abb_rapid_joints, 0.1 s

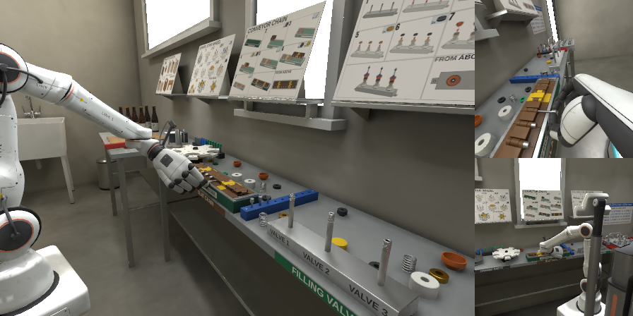R joints -12 1 124 -87 76 154, 590 -112 41, 66 -27 -70, -37 -93 0, 0, tips 25 52 154, 26 79 156, 9 64 89, -14 61 80, -31 60 72. Torso joints 267. Base. Camera 22 -755 364, 73 64 -25, 66 -75 1
MoveAbsJ [-12.3,0.8,123.8,-86.6,76.4,154.3], vmax, fine, tool0;
g_MoveTo 0.0;
Set_thumb [24.7,51.5,153.6];
Set_index [26.1,79.0,155.9];
Set_middle [9.2,64.3,88.9];
Set_ring [-14.0,60.6,79.6];
Set_little [-31.1,59.8,72.4];
Set_torso [266.9];
Set_base [0.0,0.0,0.0];

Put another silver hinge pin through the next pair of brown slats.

MoveAbsJ [-12.2,1.0,123.5,-86.6,76.3,154.2], vmax, fine, tool0;
Set_thumb [25.7,58.5,150.7];
Set_index [27.3,72.2,152.6];
Set_middle [9.2,64.4,88.8];
Set_ring [-14.2,60.9,79.1];
Set_little [-30.5,59.7,72.4];
Set_base [0.0,-0.1,0.0];
